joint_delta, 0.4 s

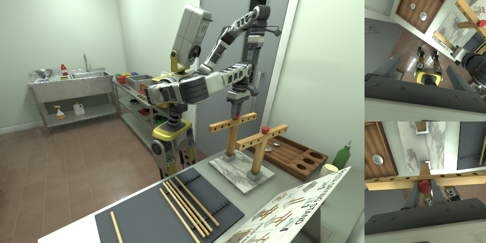R joints 107 22 -87 101 -73 96 -84, 386 -36 281, -1 0 -100, -26 -97 0, 28. L joints 157 22 -126 78 -32 103 -137, 380 136 501, 0 0 -100, 0 -100 0, 110. Torso joints 479. Base. Camera 604 -780 602, -52 73 -44, 81 58 0

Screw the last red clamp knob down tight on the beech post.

R523501472501517477716472 L500501500501500499500500 B500500500
